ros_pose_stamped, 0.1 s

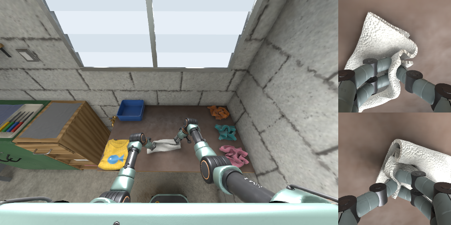R 525 -72 38, -3 28 -96, -52 82 25, 0, tips 0 -5 141, 12 9 145, -12 9 145. L 496 134 32, 27 -22 -94, 76 65 6, 2, tips 0 9 143, 12 -10 146, -12 -10 145. Base. Head 0 50. Camera 131 0 857, 64 0 -77, 0 -100 0
right_pose: {position: {x: 0.5254, y: -0.0720, z: 0.0383}, orientation: {x: -0.268, y: 0.953, z: 0.139, w: 0.022}}
right_gripper: {position: 0.0000}
right_thumb: {thumb_x: 0.0000, thumb_y: -0.0047, thumb_z: 0.1411}
right_index: {index_x: 0.0115, index_y: 0.0093, index_z: 0.1450}
right_middle: {middle_x: -0.0115, middle_y: 0.0088, middle_z: 0.1447}
left_pose: {position: {x: 0.4964, y: 0.1337, z: 0.0323}, orientation: {x: 0.416, y: 0.892, z: -0.044, w: 0.172}}
left_gripper: {position: 0.0025}
left_thumb: {thumb_x: 0.0000, thumb_y: 0.0092, thumb_z: 0.1429}
left_index: {index_x: 0.0115, index_y: -0.0104, index_z: 0.1455}
left_middle: {middle_x: -0.0115, middle_y: -0.0104, middle_z: 0.1453}
base: {forward: 0.0000, left: 0.0000, turn_left: 0.000}
head: {pan: 0.001, tilt: 0.874}

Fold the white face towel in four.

right_pose: {position: {x: 0.5256, y: -0.0719, z: 0.0382}, orientation: {x: -0.268, y: 0.953, z: 0.139, w: 0.023}}
right_thumb: {thumb_x: 0.0000, thumb_y: 0.0157, thumb_z: 0.1284}
right_index: {index_x: 0.0115, index_y: -0.0114, index_z: 0.1347}
right_middle: {middle_x: -0.0115, middle_y: -0.0107, middle_z: 0.1345}
left_pose: {position: {x: 0.4878, y: 0.1301, z: 0.0286}, orientation: {x: 0.419, y: 0.890, z: -0.051, w: 0.174}}
left_gripper: {position: 0.0000}
left_thumb: {thumb_x: 0.0000, thumb_y: -0.0152, thumb_z: 0.1276}
left_index: {index_x: 0.0115, index_y: 0.0110, index_z: 0.1344}
left_middle: {middle_x: -0.0115, middle_y: 0.0102, middle_z: 0.1347}
base: {forward: 0.0002, left: 0.0000, turn_left: 0.000}
head: {pan: 0.001, tilt: 0.872}
